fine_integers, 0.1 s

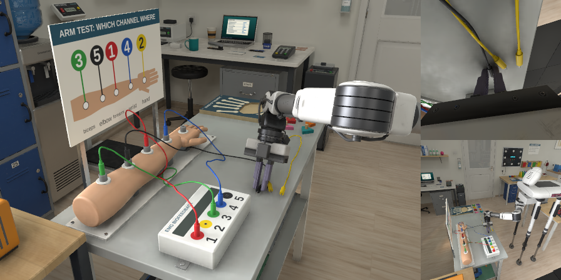R 674 139 15, -3 41 -91, -100 -6 1, 12. Base. Camera 349 920 540, 48 -77 -42, -85 -53 0
67361,13853,1536,-20545,19323,4537,1230,0,0,0

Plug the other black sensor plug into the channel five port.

67357,13856,1535,-20545,19324,4540,0,16,-6,0
